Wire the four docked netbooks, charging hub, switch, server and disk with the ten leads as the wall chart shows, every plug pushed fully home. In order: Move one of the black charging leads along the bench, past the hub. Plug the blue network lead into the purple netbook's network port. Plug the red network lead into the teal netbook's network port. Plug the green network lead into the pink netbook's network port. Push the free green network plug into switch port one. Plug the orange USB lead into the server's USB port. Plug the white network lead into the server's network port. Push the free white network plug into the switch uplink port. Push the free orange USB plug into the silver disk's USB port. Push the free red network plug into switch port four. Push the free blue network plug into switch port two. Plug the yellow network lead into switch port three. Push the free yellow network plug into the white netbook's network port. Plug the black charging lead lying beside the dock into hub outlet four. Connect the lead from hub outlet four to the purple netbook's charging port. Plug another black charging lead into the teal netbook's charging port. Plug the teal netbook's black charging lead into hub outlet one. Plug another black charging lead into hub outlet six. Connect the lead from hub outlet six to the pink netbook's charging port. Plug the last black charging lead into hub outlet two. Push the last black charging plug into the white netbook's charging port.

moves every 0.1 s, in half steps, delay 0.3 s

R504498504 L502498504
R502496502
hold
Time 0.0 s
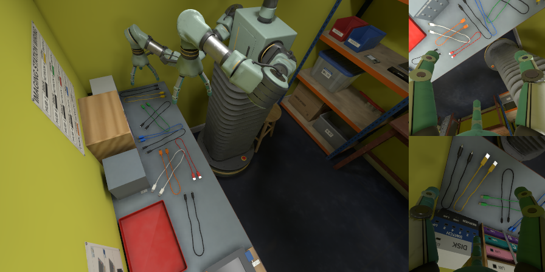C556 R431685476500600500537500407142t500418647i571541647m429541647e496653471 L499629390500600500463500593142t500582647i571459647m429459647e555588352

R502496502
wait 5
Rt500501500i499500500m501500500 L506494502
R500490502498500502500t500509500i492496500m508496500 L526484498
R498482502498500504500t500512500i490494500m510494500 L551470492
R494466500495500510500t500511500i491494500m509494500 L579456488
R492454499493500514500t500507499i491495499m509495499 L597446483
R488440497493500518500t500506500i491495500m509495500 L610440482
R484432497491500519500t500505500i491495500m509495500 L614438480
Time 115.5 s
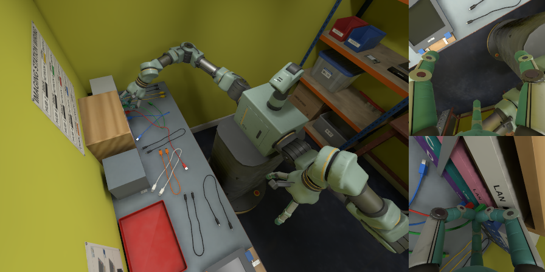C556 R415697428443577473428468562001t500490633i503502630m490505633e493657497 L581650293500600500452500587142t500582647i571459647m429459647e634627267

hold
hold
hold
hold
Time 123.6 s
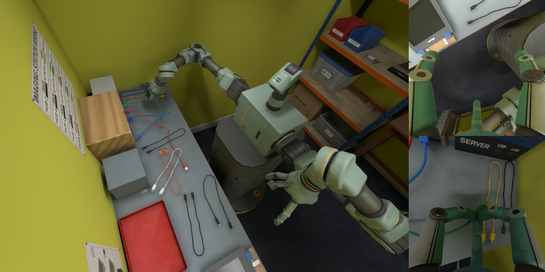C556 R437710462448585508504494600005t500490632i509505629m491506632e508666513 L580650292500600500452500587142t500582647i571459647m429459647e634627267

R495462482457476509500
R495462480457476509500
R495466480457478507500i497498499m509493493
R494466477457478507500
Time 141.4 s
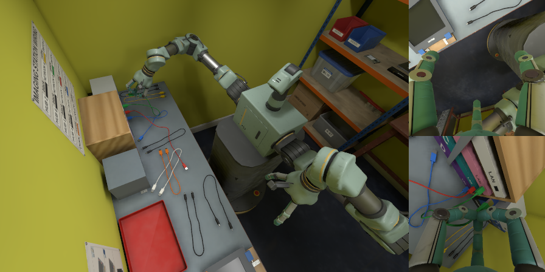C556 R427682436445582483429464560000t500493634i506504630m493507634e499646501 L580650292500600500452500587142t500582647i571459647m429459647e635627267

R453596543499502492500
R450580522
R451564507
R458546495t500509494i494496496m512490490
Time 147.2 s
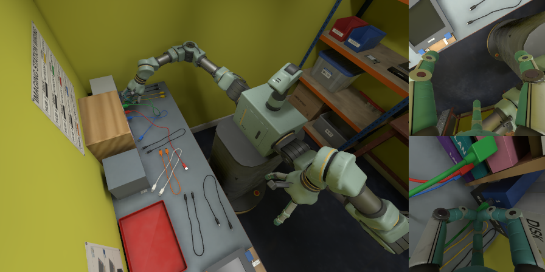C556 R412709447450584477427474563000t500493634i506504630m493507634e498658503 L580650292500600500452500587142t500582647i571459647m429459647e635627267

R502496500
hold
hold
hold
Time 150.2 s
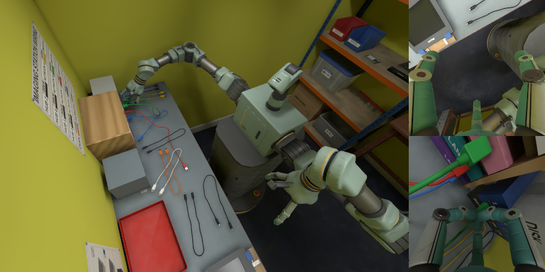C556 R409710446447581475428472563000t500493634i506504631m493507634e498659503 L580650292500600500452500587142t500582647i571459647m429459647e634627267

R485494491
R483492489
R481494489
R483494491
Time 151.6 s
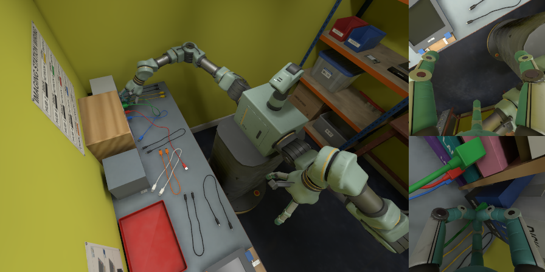C556 R408710446446580474428472563000t500491634i506503630m493505634e496659501 L581650292500600500452500587142t500582647i571459647m429459647e634627267

R529444510500504502500t500493501m493504501
R551414510500516500500t500497500i508505503m497502501
R572402501500530498500i503502501
R588406478500540498500t500501500i501500500
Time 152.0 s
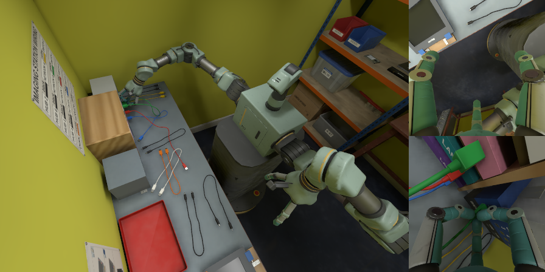C556 R407709445445579474428471563007t500487632i508504630m489506632e497659502 L580650292500600500451500587142t500582647i571459647m429459647e634627267

R593422455502546498500i499499500m501499500e497452486
R589448434502548498500
R580472424502548498500
R570492419502548498500
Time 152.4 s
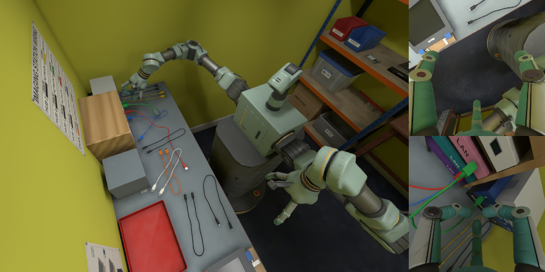C556 R417695446442579481437471572020t500483632i516509633m485509633e501657506 L580650292500600500452500587142t500582647i571459647m429459647e635627267

R562506420500548498500
R556516420500548498500
R552522422500548498500
R550528419500548498500
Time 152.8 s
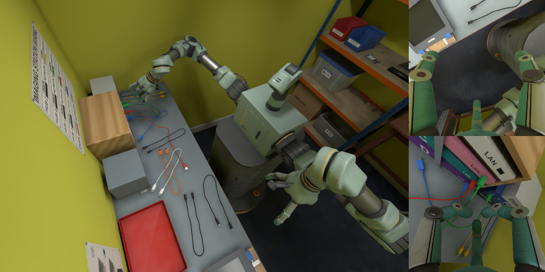C556 R430689435440580498458471586018t500483633i515509633m485508633e497648499 L580650292500600500452500587142t500582647i571459647m429459647e634627267

R548532421500548498500
R544538421500548498500
R542540421500548498500
R544538421500548498500
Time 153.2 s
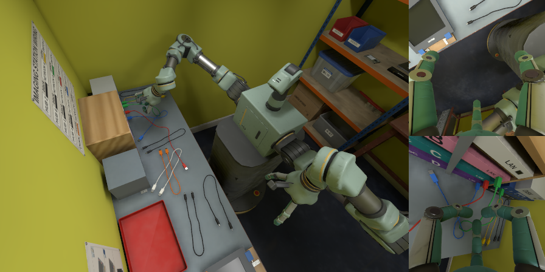C556 R438692424442581512479471593018t500483633i515509633m485508633e488639482 L580650292500600500452500587142t500582647i571459647m429459647e635627267

R546534421498548498500
R548528421498548498500
R552522422498548498500
R554520422500548498500
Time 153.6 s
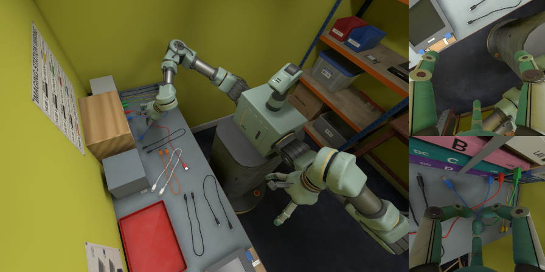C556 R446699409449581529508471595018t500483633i515509633m485508633e481636461 L580650292500600500452500587142t500582647i571459647m429459647e635627267

R554518420498548498500
R556520416498548498500
R558522414498546498500
R558524414498544500500
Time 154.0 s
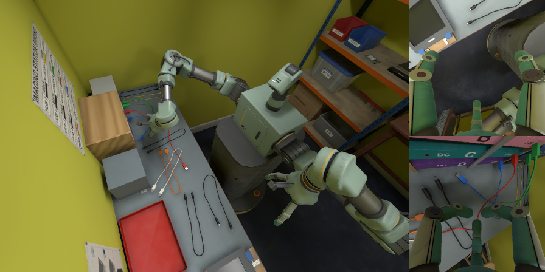C556 R453703398458582540530471591018t500483633i515509633m485508633e478637441 L580650292500600500452500587142t500582647i571459647m429459647e635627267

R556528418498540500500
R549532429498534500500
R540534443498528500500
R527534464498518500500
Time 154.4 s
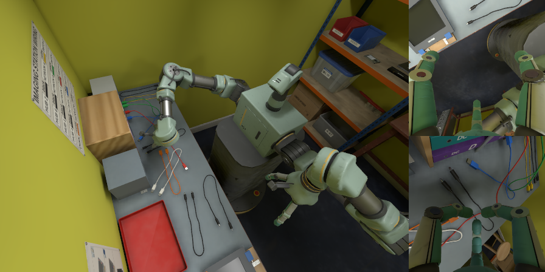C556 R463707382473582550556471578018t500483633i515509633m485508633e479641422 L580650292500600500452500587142t500582647i571459647m429459647e635627267

R513532483500512500500
R506522494
R502512500
hold
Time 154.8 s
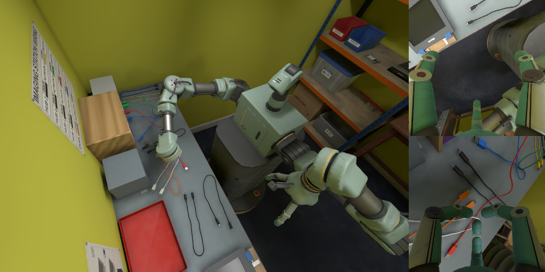C556 R471713372482583553568472567018t500483633i515509633m485508633e481647409 L580650292500600500452500587142t500582647i571459647m429459647e635627267

hold
hold
hold
hold
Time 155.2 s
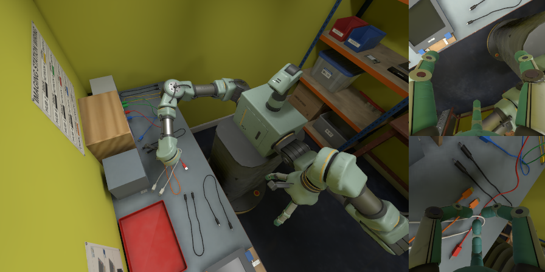C556 R471716371483583554570471566018t500483633i515509633m485508633e481649408 L580650292500600500452500587142t500582647i571459647m429459647e635627267

R500498506
hold
hold
R500498502
R500498502
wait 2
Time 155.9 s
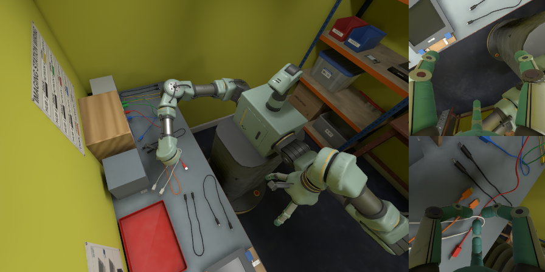C556 R471716371483583554570471566018t500483633i515509633m485508633e481649408 L580650292500600500452500587142t500582647i571459647m429459647e635627267

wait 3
R501518512498498500500
R503536520496498500500
R502552526496496498500
R502556524496496498500e482550525
R503554520e485552519
R503548514498498500500e489546513
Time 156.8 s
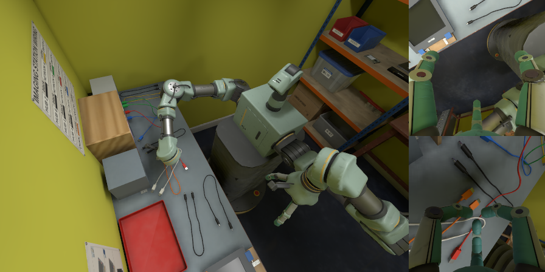C556 R471718372483583553570472566018t500483633i515509633m485508633e480651409 L580650292500600500452500587142t500582647i571459647m429459647e635627267

R503536510
R502526506
R502514504
R502512504t500499500
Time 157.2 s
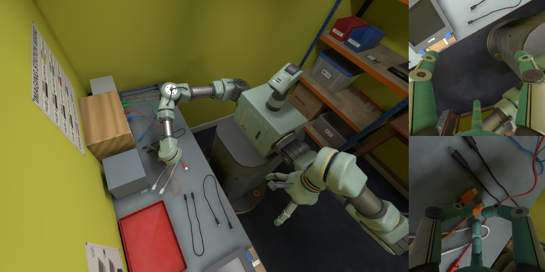C556 R471728375483584552568472568018t500483633i515509633m485508633e477658413 L580650292500600500452500587142t500582647i571459647m429459647e635627267

R502510504t500504501i495497500m504497500
Rt500504501
Rt500504501i495497500m501498500
Rt500499499i495497499m499499499
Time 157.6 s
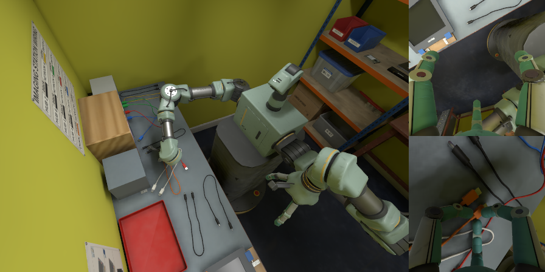C556 R471730375482584551568474568017t500484632i515509633m486509632e477661413 L581650292500600500452500587142t500582647i571459647m429459647e635627267

R504508506502498498500t500499499i495497500m499498499
Ri495497500
Rt500501500i499500499m500498499
Rt500503499i497499497m503497498
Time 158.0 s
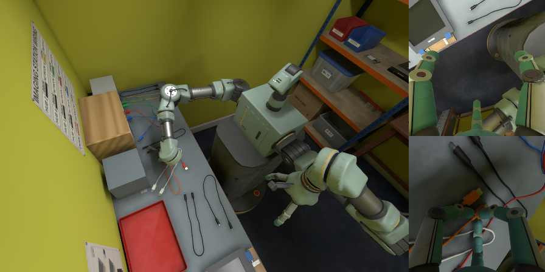C556 R471730375482585550568474568012t500486633i510506633m487510634e477661413 L580650292500600500452500587142t500582647i571459647m429459647e634627267

Rt500504498i496498496m504496497
hold
Rt500503499i498499499
hold
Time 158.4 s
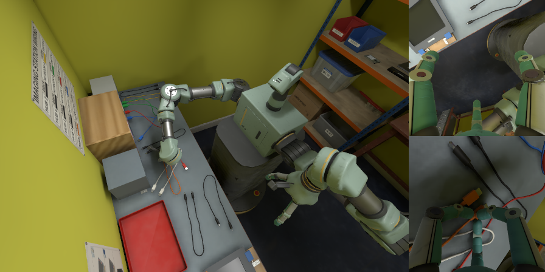C556 R471730375482585550568474568010t500485632i507504632m487509632e477661413 L580650292500600500452500587142t500582647i571459647m429459647e634627267

hold
Rm502497499
hold
Rt500503499m502497499
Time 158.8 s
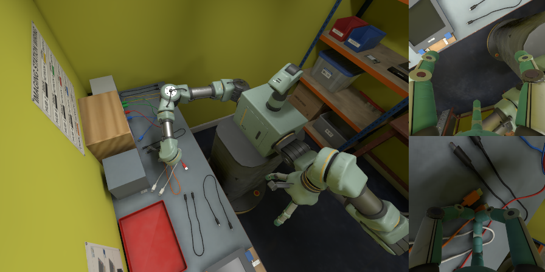C556 R471730375482585550568474568006t500486631i504502629m489508631e477661413 L580650292500600500452500587142t500582647i571459647m429459647e635627267

hold
Ri499500500
hold
hold
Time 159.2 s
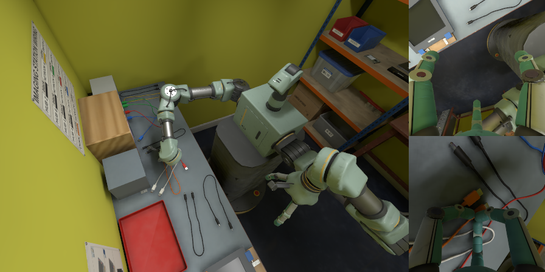C556 R471730375482585550568474568005t500487632i504502629m490508631e477661413 L580650292500600500452500587142t500582647i571459647m429459647e635627267

hold
R506502506
hold
R506500506
R506496506
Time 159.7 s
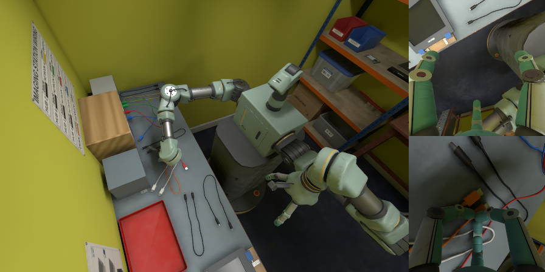C556 R471730375482585550568474568004t500487632i504502629m490508631e477661413 L580650292500600500452500587142t500582647i571459647m429459647e635627267

R506494506
R504488506i499499500
R504482506t500503499m502498499
R502472504
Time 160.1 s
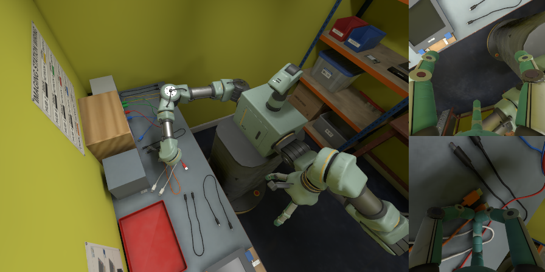C556 R471730375482585550568474569004t500487632i504502629m490507631e477661413 L580650292500600500452500587142t500582647i571459647m429459647e635627267

R500462502
R500458502i498499500
R502460502t500503499
R502468502i498499499m503498499
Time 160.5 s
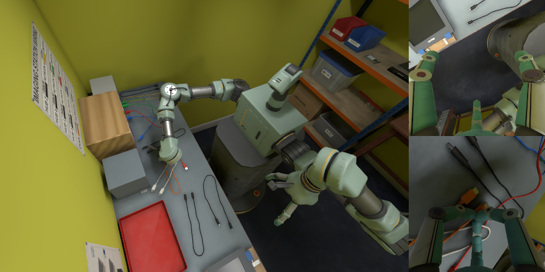C556 R471728376482584551568473568002t500488632i503502630m490506631e477659414 L580650292500600500452500587142t500582647i571459647m429459647e635627267

hold
Rt500503498
Ri498499499m504497498
hold
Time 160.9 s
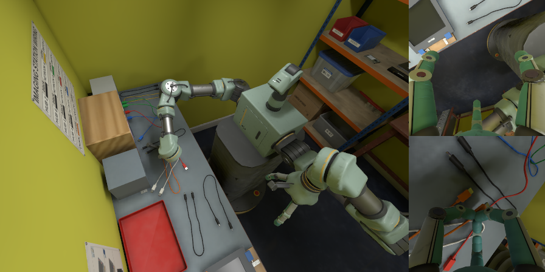C556 R471722376482584551568473568002t500489632i503502631m490506631e478654414 L580650292500600500452500587142t500582647i571459647m429459647e635627267

hold
R500466506500498500500t500504497i496498497m505496496
R495436516500494500500t500505497
R483416545500484500500
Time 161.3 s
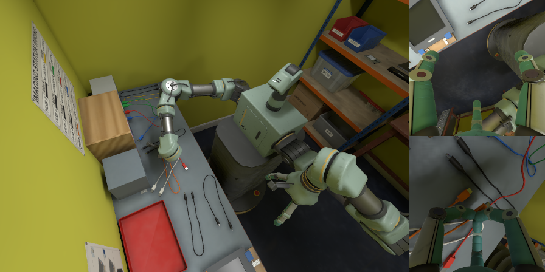C556 R471721376482584551568473568002t500489632i503502631m490506632e478653414 L580650292500600500452500587142t500582647i571459647m429459647e635627267

R470416578500472500500
R458432607498464498500
R453450625498458498500e496458640
R450464631500454498500e501472650
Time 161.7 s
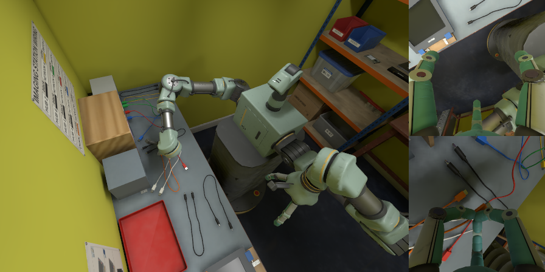C556 R470714378481584550565473571001t500489632i503502631m490506632e478647417 L580650292500600500452500587142t500582647i571459647m429459647e635627267

R448472631500452498500
R449474625500452498500
R449476621500452498500
R450478617502450498500t500504498m506495495
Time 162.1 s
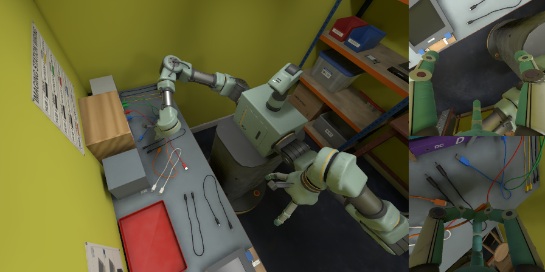C556 R463704396471585544548473584001t500489632i503502631m490506632e478638439 L580650292500600500452500587142t500582647i571459647m429459647e635627267

R450478613502450498500
R450478611502450498500
R448478609500450498500
R446478606500450498500
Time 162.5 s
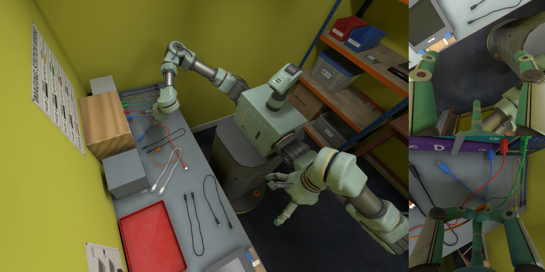C556 R454701415461585535523472593001t500489632i503502631m491506632e482636464 L580650292500600500452500587142t500582647i571459647m429459647e635627267

R444478604502450498500
R442478604502450500500
R440478606502450500500
R438478606502450500500
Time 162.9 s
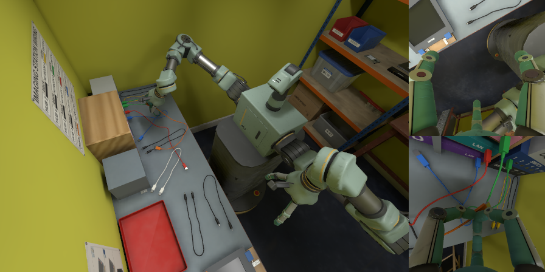C556 R445697433454586523495472596001t500489633i503502631m491506632e491641487 L580650292500600500452500587142t500582647i571459647m429459647e635627267

R436478608502450500500
R430482609502450500500
R424492607502450500500
R417518596502452500500
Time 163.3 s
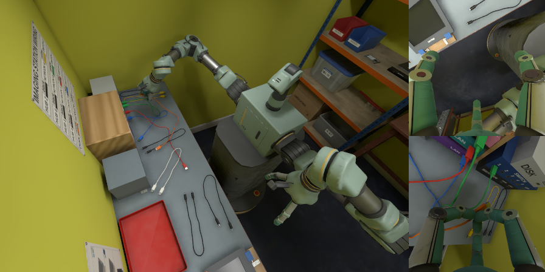C556 R435694450450586509468472590001t500489633i503502631m491506632e501650504 L580650292500600500452500587142t500582647i571459647m429459647e635627267

R412548578504452500500
R416580548504456500500
R426598521504460502500
R442598502502466502500t500505497i496497497m505497497
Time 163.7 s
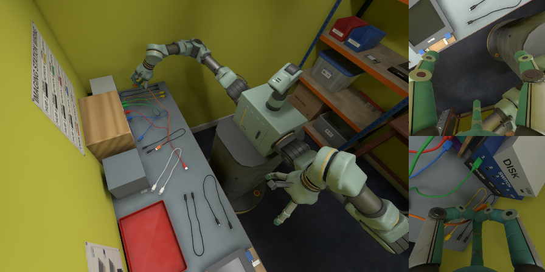C556 R422693466450586496444472578001t500489633i503502631m491506632e506658511 L580650292500600500452500587142t500582647i571459647m429459647e635627267

R454588493500474502500
R469568490500484502500t500505501i501500502m503498502
Rt500504501
R494516496t500505500m504498500
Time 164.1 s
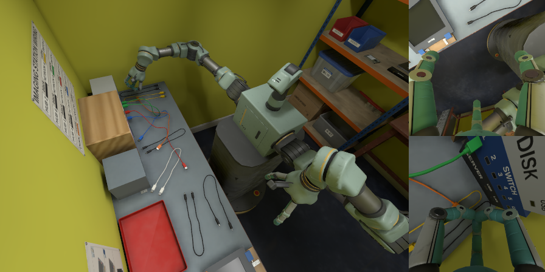C556 R410706472452587487429471564000t500490632i503502631m491505631e502660508 L580650292500600500452500587142t500582647i571459647m429459647e634627267

Rt500503498i498498499m503499498
Rt500504496i496497497m505498496
Rm505497496
R504496498500504500500t500504497m504498497
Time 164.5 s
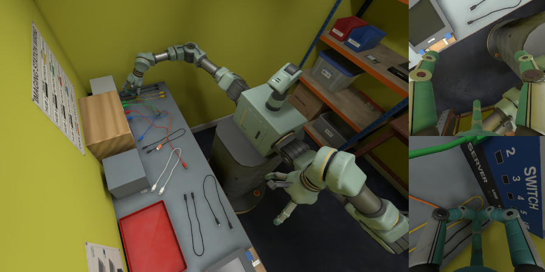C556 R405716471453587482423470557000t500491634i505503633m492505634e499661505 L580650292500600500452500587142t500582647i571459647m429459647e635627267

R512492497500516500500t500500498i501500499m501500498
R520488495498528502500t500494499i507504500m495503499
R524486496498540502500t500491500i510506500m493504499
R526486496496546502500t500492500i509505500
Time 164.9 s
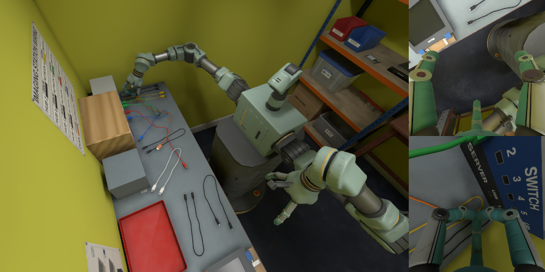C556 R405717471453586482424470557000t500492634i504503633m492504633e499661505 L580650292500600500452500587142t500582647i571459647m429459647e635627267

R524486496498548502500t500496500i505502500
R522488496498548502500
R521488493498548502500
R521490493498548502500
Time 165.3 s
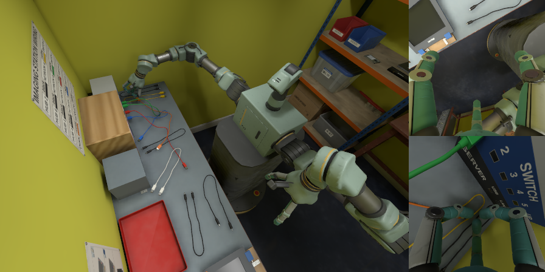C556 R407716470450586489434470569013t500485633i511507632m487507632e501661507 L580650292500600500452500587142t500582647i571459647m429459647e635627267

R521490493498550504500
R521490493498550504500
R520490495498550504500
R522492496498548502500
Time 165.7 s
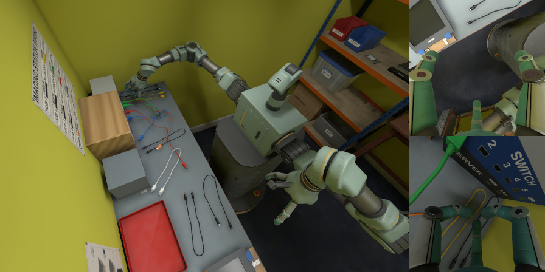C556 R411714470448586503458471586018t500483633i514508632m485508632e501660506 L580650292500600500452500587142t500582647i571459647m429459647e635627267

R522492496498548502500
R523494494500548502500
R523498494500548504500
R521504493500544504500
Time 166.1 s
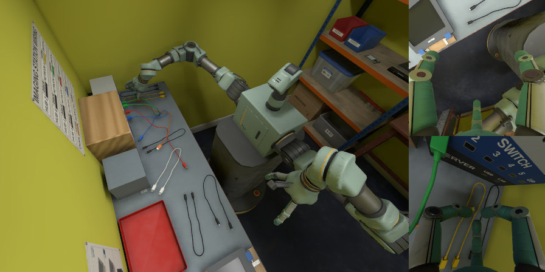C556 R414713469450585517484472595018t500483633i514508632m485508632e499659504 L580650292500600500452500587142t500582647i571459647m429459647e635627267

R516508495500538502500
R510510497500530502500
R506514498500522500500
R504514500
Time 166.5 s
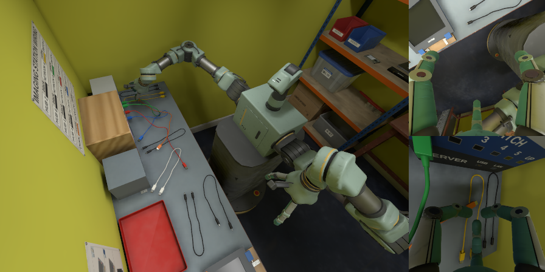C556 R418713469454584529510472596018t500483633i514508632m485508632e496656500 L580650292500600500452500587142t500582647i571459647m429459647e635627267

R502508500500506500500
hold
hold
hold
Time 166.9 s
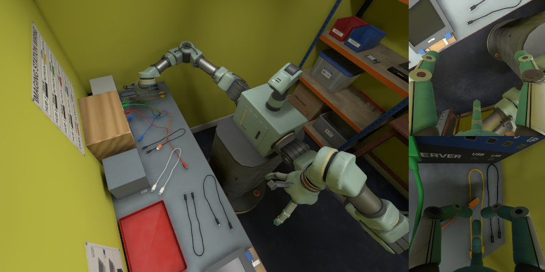C556 R419716469459584535524473593018t500483633i514508632m485508632e493656497 L580650292500600500452500587142t500582647i571459647m429459647e635627267

hold
hold
R504498498
hold
R504496498
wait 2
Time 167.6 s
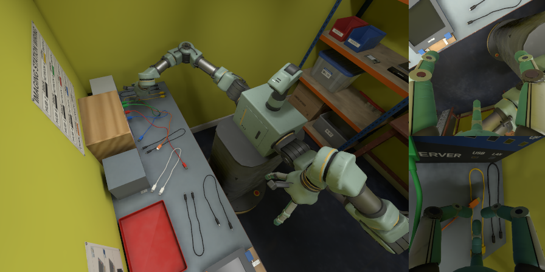C556 R419716468459584536525473593018t500483633i514508632m485508632e493656497 L580650292500600500452500587142t500582647i571459647m429459647e635627267

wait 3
R498516506
R493536512
R489552517500498500500
R489556517
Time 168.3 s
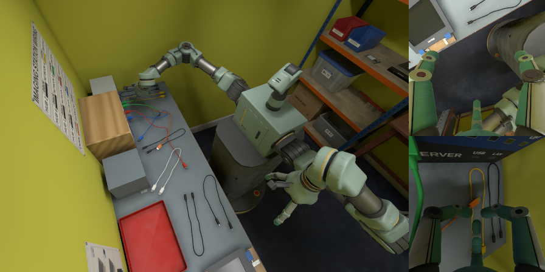C556 R419716468459584536525473593018t500483633i514508632m485508632e493656497 L580650292500600500452500587142t500582647i571459647m429459647e635627267

R491550513500498502500
R495544508
R500534504
R502524502
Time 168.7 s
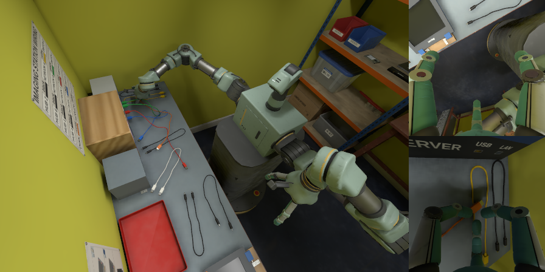C556 R417723470459584535524472593018t500483633i514508632m485508632e492659497 L580650292500600500452500587142t500582647i571459647m429459647e635627267

R502514500
hold
Rm499499501
Rt500504500i497498500m502497501
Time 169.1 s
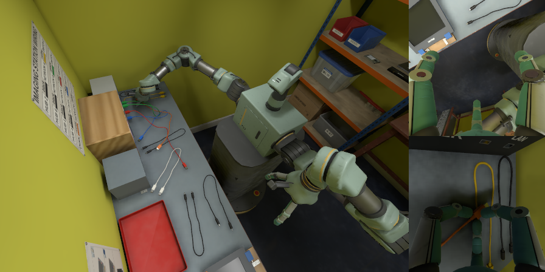C556 R417730471458584535524473593018t500483633i514508632m486509632e492662496 L580650292500600500452500587142t500582647i571459647m429459647e635627267

Rt500505500i496498500
Rt500505500i496498500m503496500
Rt500505500i501500500m503495500
Rt500499500m501496500
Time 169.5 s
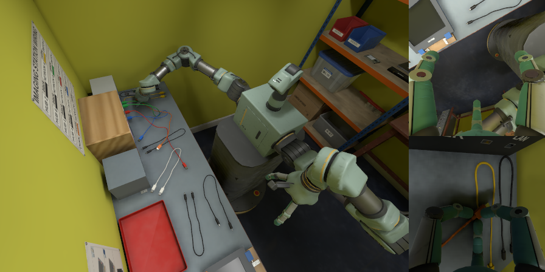C556 R417730471458584535524473593016t500485633i513508632m487511633e491662496 L580650292500600500452500587142t500582647i571459647m429459647e634627267

Rt500502498i497498498m502495497
Rt500503497i493496497m504494496
R498504504
hold
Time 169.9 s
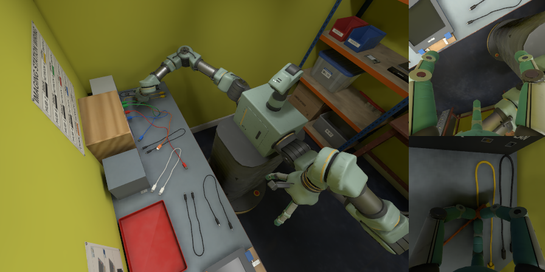C556 R417730471459584535524472593012t500488633i513507632m488510633e491662496 L580650292500600500452500587142t500582647i571459647m429459647e634627267

Ri497498499
hold
R498502504i499499500
R498500504
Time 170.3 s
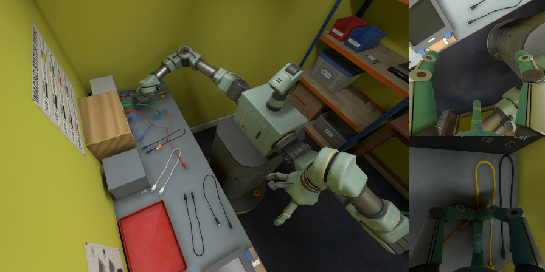C556 R417730471459584535524472593008t500489632i508505630m488509632e491662496 L580650292500600500452500587142t500582647i571459647m429459647e634627267

R498498504
R498496502t500502499
R498494502
R500490502
